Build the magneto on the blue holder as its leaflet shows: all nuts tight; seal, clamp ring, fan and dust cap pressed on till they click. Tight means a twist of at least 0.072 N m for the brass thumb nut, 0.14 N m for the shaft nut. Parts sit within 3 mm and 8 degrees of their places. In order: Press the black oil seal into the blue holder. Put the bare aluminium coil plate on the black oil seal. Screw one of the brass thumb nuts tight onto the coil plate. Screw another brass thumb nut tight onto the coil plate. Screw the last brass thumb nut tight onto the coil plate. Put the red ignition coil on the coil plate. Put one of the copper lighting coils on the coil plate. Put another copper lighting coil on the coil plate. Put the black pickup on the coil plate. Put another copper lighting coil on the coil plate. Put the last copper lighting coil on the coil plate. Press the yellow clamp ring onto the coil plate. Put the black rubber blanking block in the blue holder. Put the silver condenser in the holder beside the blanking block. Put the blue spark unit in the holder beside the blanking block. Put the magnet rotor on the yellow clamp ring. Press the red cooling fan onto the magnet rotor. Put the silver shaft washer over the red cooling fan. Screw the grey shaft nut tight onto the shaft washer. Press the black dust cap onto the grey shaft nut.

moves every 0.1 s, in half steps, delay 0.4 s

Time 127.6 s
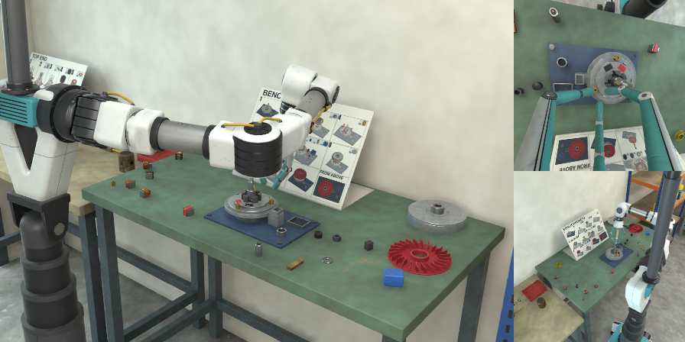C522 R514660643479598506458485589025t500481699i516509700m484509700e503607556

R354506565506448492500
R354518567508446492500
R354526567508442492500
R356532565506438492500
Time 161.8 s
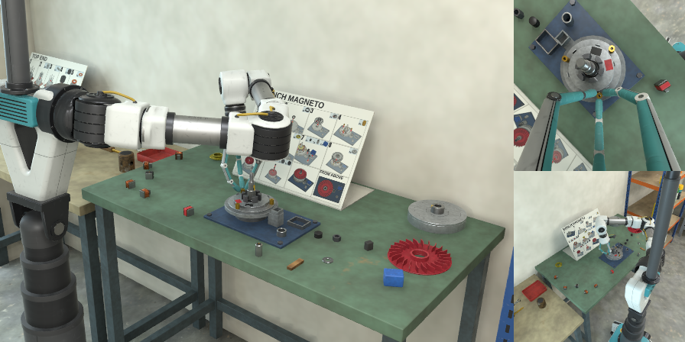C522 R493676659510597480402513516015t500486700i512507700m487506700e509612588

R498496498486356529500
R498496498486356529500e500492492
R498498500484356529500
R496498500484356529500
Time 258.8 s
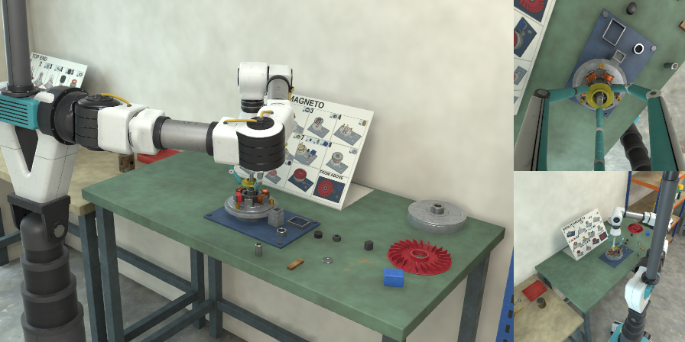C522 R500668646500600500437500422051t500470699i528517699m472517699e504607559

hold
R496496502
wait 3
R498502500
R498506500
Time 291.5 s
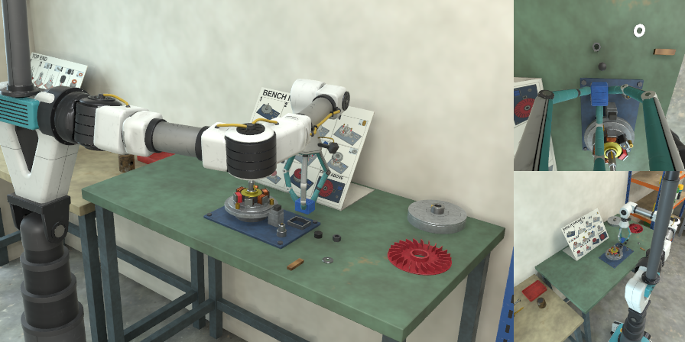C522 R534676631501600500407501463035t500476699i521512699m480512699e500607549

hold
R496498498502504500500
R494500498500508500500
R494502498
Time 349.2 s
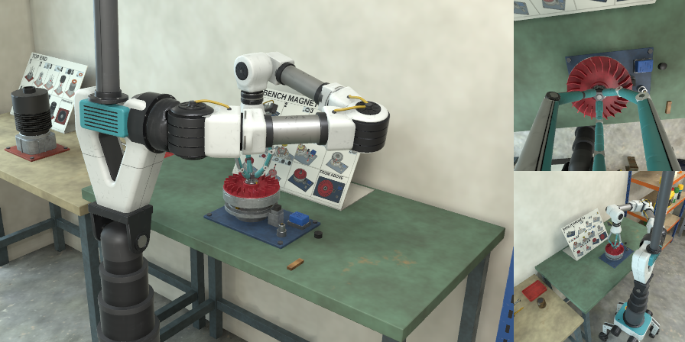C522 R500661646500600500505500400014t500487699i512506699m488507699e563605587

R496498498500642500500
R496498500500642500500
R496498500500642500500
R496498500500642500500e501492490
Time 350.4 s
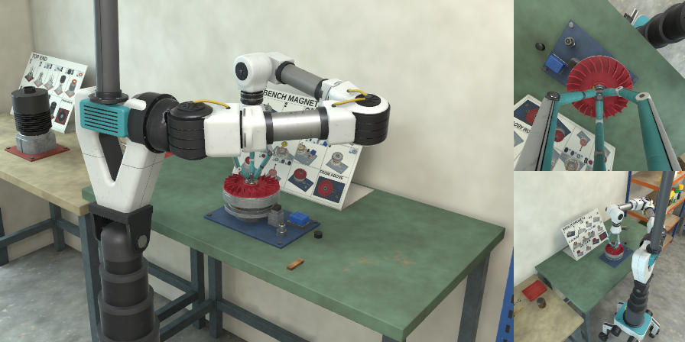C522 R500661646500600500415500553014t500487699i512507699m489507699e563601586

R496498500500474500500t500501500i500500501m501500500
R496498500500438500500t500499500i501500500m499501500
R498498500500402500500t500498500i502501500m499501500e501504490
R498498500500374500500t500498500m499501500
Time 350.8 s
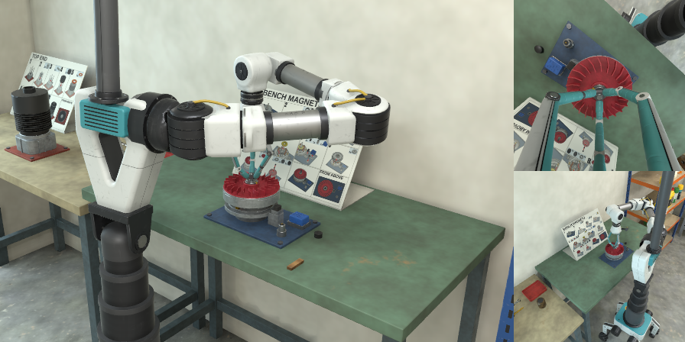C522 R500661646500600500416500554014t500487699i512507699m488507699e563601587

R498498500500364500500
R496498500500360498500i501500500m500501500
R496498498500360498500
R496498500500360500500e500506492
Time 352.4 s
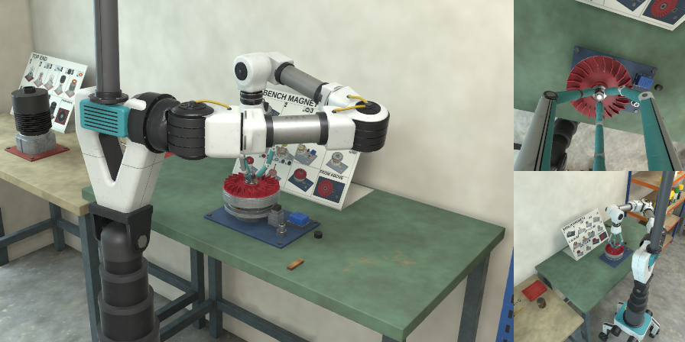C522 R500661646500600500566500425024t500482699i516509699m484509699e563606588

R496498500498360500500
R496498500500360500500e498506494
R496498500500360500500
R496498500500360500500
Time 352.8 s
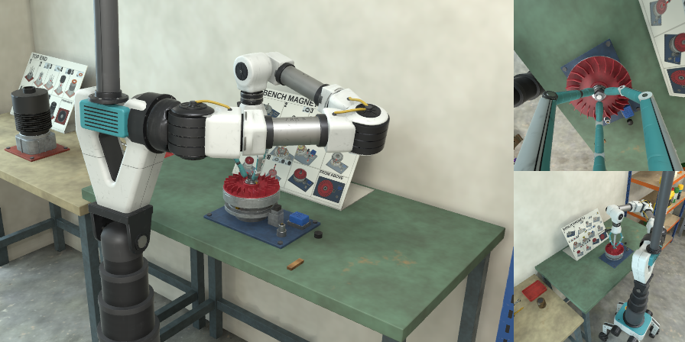C522 R500661646500600500600500507024t500482699i516509699m484509699e563608588

R498498500500360500500
R498498500500360498500e500506492
R498498500500368498500
R496498498500406498500
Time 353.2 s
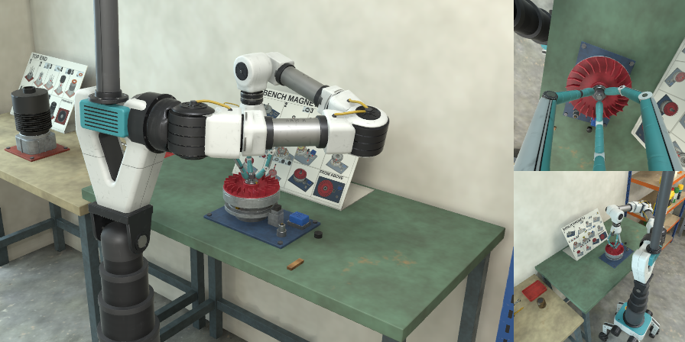C522 R500661646500600500570500571024t500482699i516509699m484509699e563609588

R496498500498450500500
hold
hold
hold
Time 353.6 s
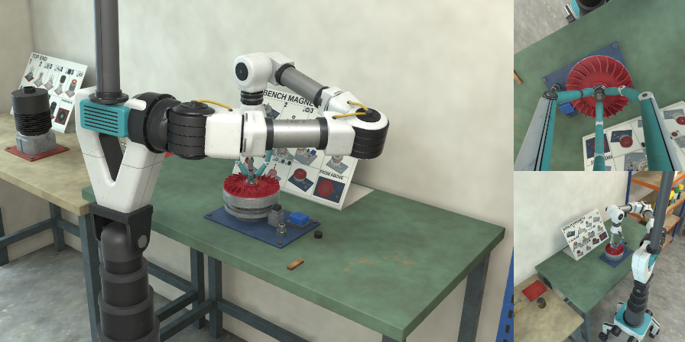C522 R500661646500600501498499600024t500482699i516509699m484509699e563610589

hold
R496498500500506500500t500504500i496498500m504498500
R496498500500516500500
R496498500502540500500t500504500m504498500
R496498500502566500500t500499500i496498500m504497500
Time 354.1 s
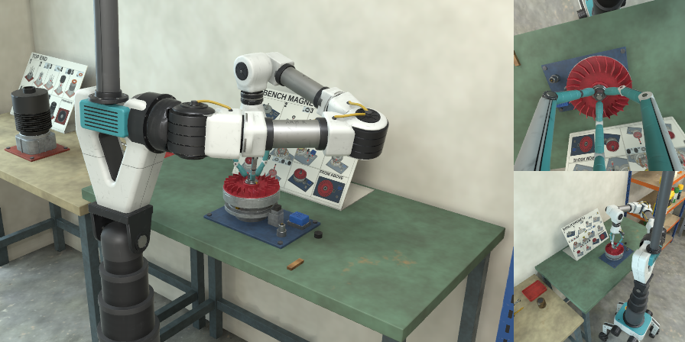C522 R500661646500600500484500599024t500482699i516509699m484509699e563611589

R498498500500598500500t500499500i496498500m500499500
R498498498500622500500t500502500i499499500m501499500e501492486
R498498498500638500500t500507498i493497497m507495497
R498498498500644498500t500511497i488494495m513492495
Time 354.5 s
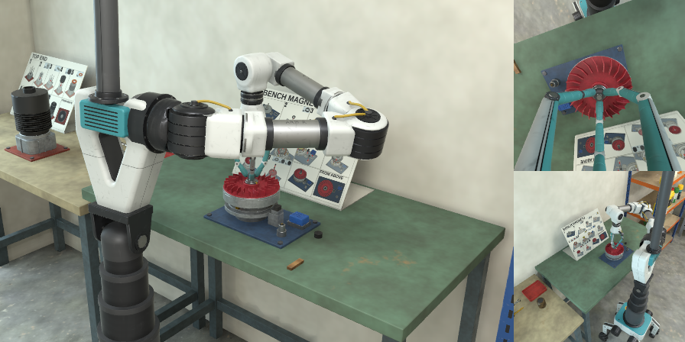C522 R500661646500600500504500600017t500485700i513508699m488508700e563611589

R496498500500646500500t500513495i483492493m516490493e501492490
R496498500500644500500t500512496
R496496500502644500500
R498496500502646500500e501490484
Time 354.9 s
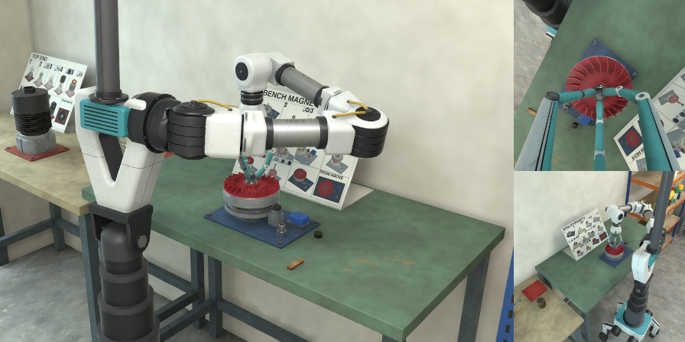C522 R500661646500600500571500570015t500486699i513506699m489508699e563609589

R498496500500646500500
R498496500500646500500
R496498500500646500500
R496498500500646498500e503490490
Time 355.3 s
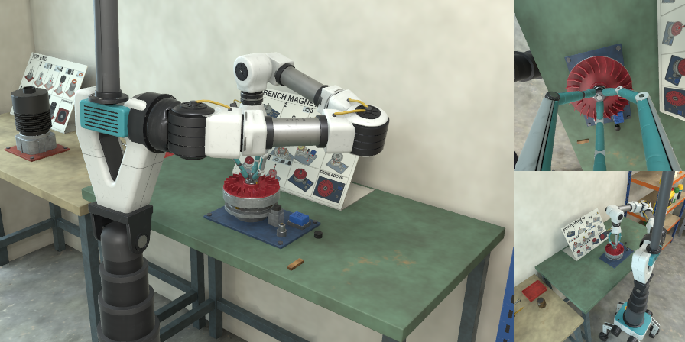C522 R500661646500600500600500492014t500486699i512506699m489508699e563608588

R496496500500646498500
R498496500500646500500
R498496500502646500500
R498496498502646500500e501492482
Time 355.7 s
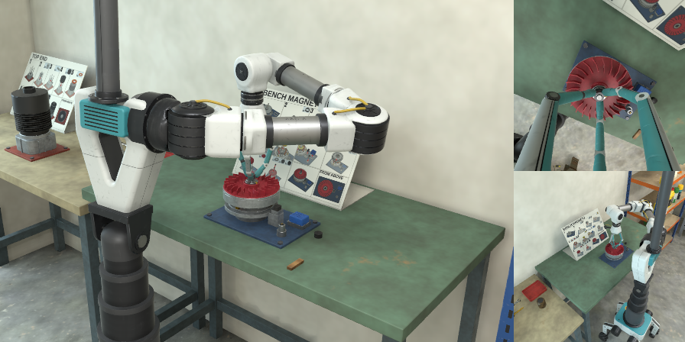C522 R500661646500600500568500426014t500486699i512506699m489508699e563607588

R496496500500646498500
R496496500500646500500
R496498500500644500500e501492490
R498496500500644500500
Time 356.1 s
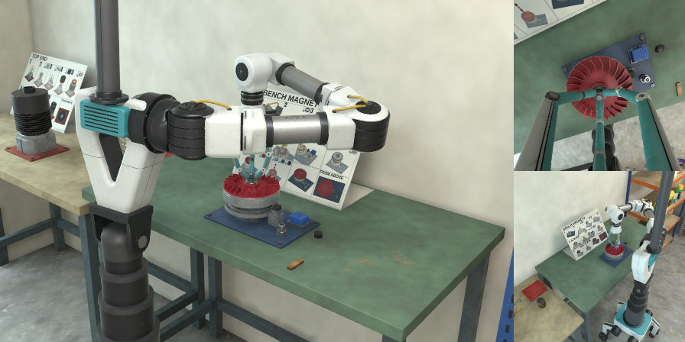C522 R500661646500600500488500401014t500486699i512506699m489508699e563606587

R496496500500646500500
R496496500500646500500
R496496500500646500500i483493494e501490488
R496496500500638500500
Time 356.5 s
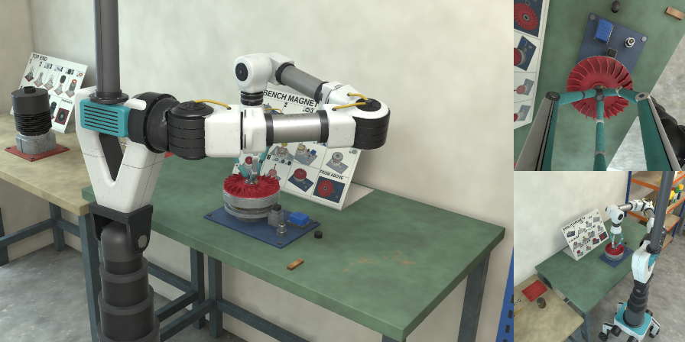C522 R500661646500600500418500443014t500486699i512506699m489508699e563604587

R498496500500598500500
R498496500500552500500
Rt500509497i486495495m513492495
Rt500507498i488496496m510493496
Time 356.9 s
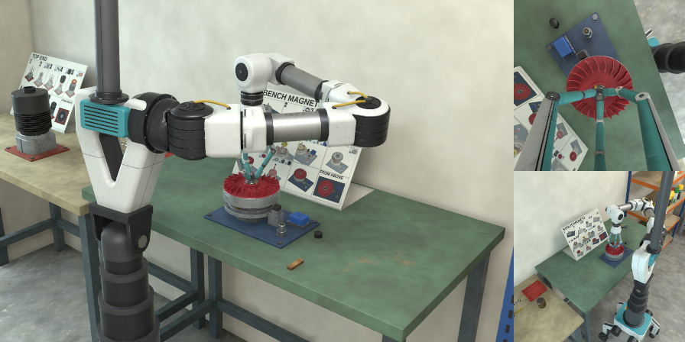C522 R500661646500600500403500525014t500486699i512506699m489508699e563603587

hold
hold
R496496500500490498500t500504499i494498498m505497498
R496496500500474498500t500501500i499500500m501500500
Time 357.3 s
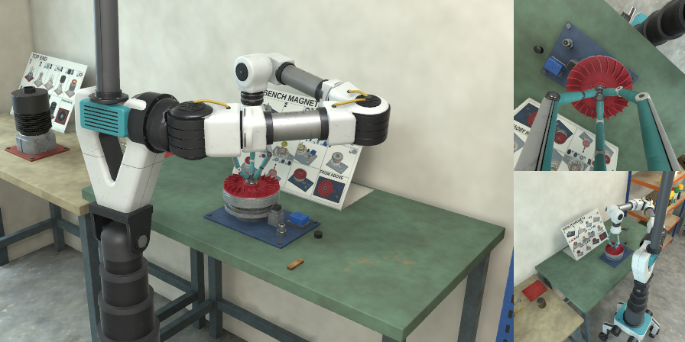C522 R500661646500600500416500555014t500486699i512507699m489508699e563602586

R496496500500436500500t500499500i501500500m499500500
R496498500500398500500t500498500i501500500m499501500e503508488
R498498498500370500500t500498500i502501500m498501500
R498498498500360500500t500498500
R496498498500356500500m499501500e498508494
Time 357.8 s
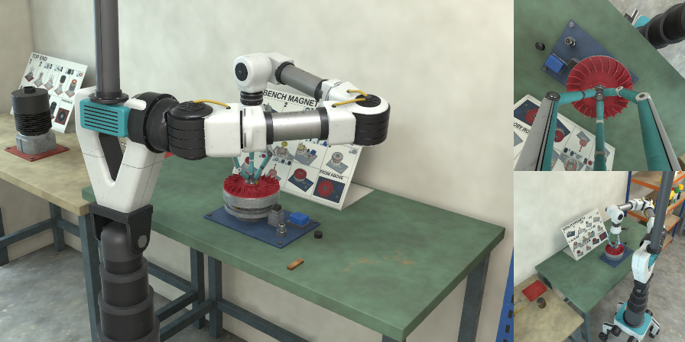C522 R500661646500600500412500547016t500486699i513508700m488508700e563602587

R496498500500356500500i501500499
R496498500500354498500m499501500
R496498500500354498500i501500500m499500500
R496498500500354500500m499500500e500506492
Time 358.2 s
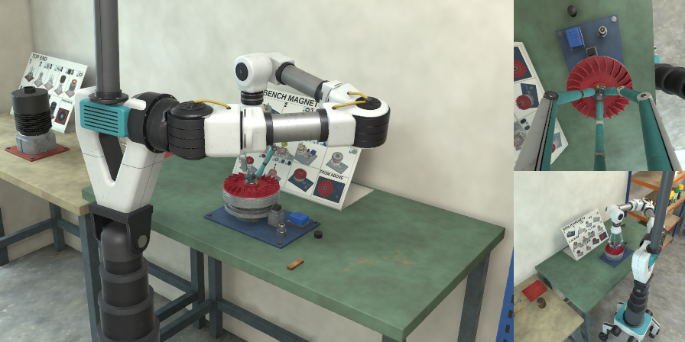C522 R500661646500600500403500476021t500483699i515509700m486509700e563603587

R498498500500356500500t500499500
R498498500500356500500m499499500
R498498500500356500500
R496498500500354500500
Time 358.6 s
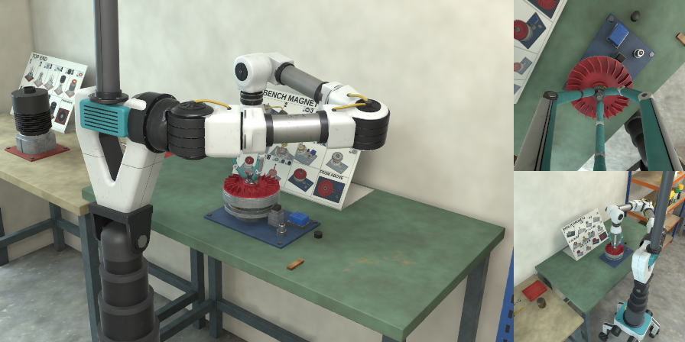C522 R500661646500600500455500411023t500482699i516509699m485510700e563605587

R496498500500354500500e500508492
R496498498500354500500
R498498498500356498500
R498498500500356500500
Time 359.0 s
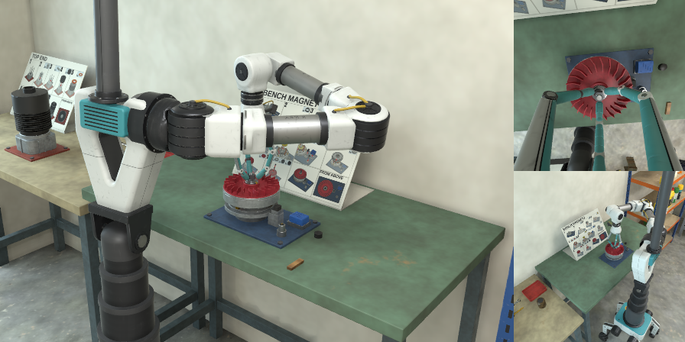C522 R500661646500600500537500407024t500482699i516509700m484509700e563606588

R496498500500356500500e500506492
R496498500500354500500
R496496500500354500500
R498498500500354500500
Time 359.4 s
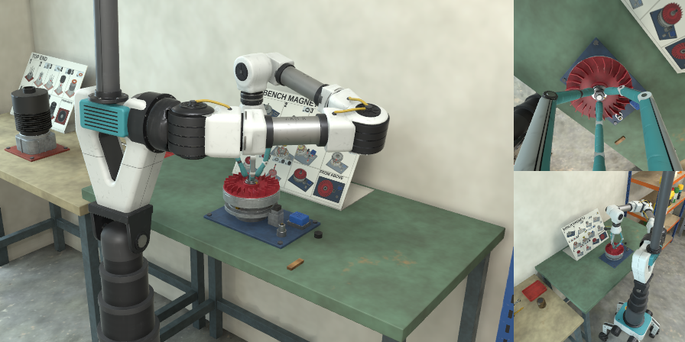C522 R500661646500600500597500477024t500482699i516509700m484509700e563608588

R498498500500356500500
R496498500500356500500e500506492
R496498498500356498500
R496496500500354498500
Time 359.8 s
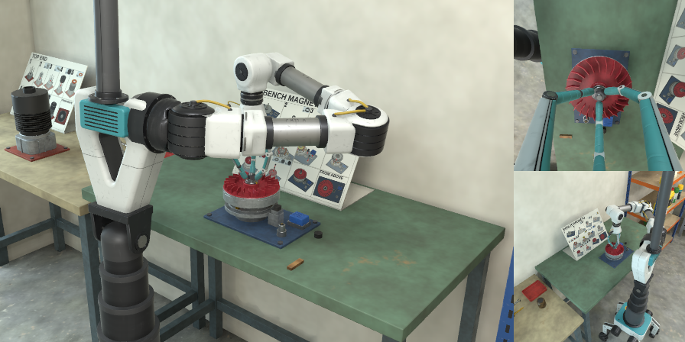C522 R500661646500600500581500559024t500482699i516509700m484509700e563609588

R496498500500362498500
R498498500498402500500
R498498500498448500500
hold
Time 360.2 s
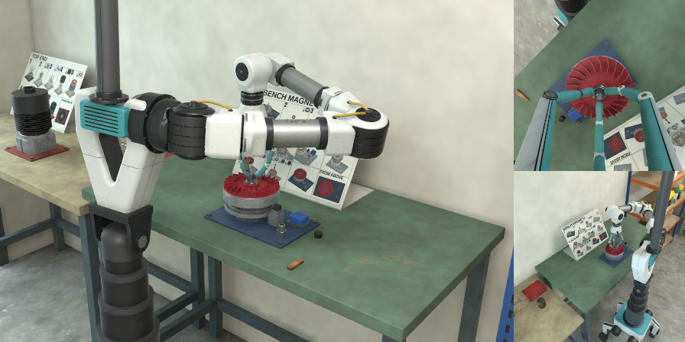C522 R500661646500600500520500598024t500482699i516509700m484509700e563610588

R496498500
hold
hold
R496498500500506500500t500505500i495498500m505497500
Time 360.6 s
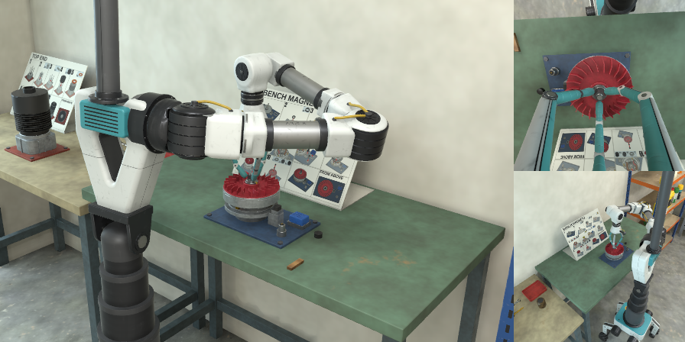C522 R500661646500600500467500595024t500482699i516509700m484509700e563611589

R496498500500516500500
R496498500500540500500i495498500m505497500e501492488
R496498500500566500500t500501500i498499499m502499499
R498498500502596498500t500505498i493496497m508495497
R498498498500618498500t500510496i487493495m513492494
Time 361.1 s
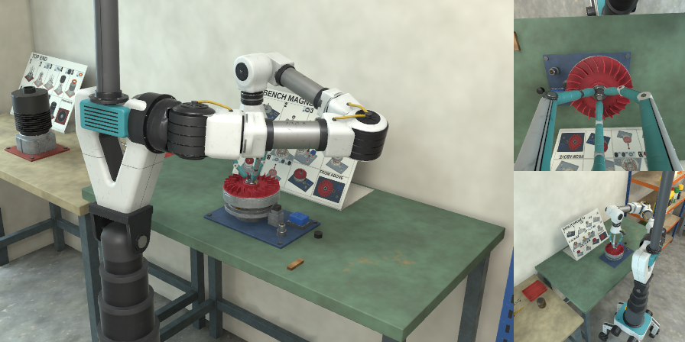C522 R500661646500600500468500595019t500484699i514508700m486508700e563612589

R498498498500632500500t500513495i484492494m516489493
R496498500500636500500e503492486
R496498500502638500500m514488494
R496496500502638500500
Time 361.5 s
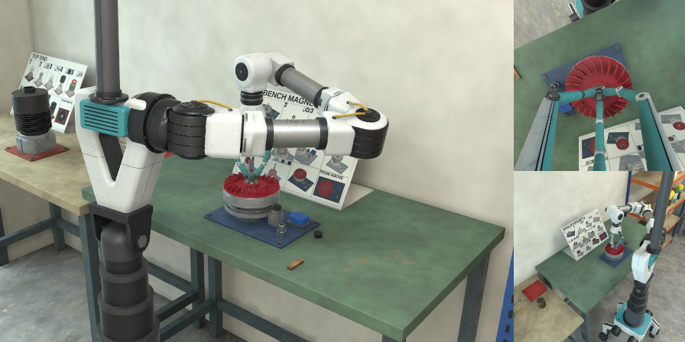C522 R500661646500600500518500598015t500486699i512506699m489508700e563610589

R496496500502640500500
R496496500500640500500e503490486
R496498500500640500500
R496498500500640500500
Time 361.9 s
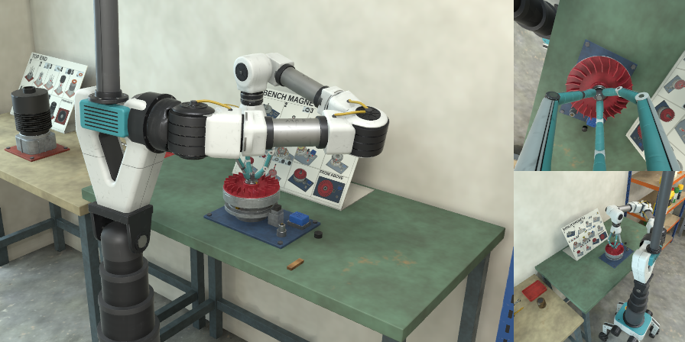C522 R500661646500600500577500563014t500486699i512506699m489507699e563609589

R498498500500638500500
R498496500500638500500
R496496500500638500500e501488488
R496498500500640500500
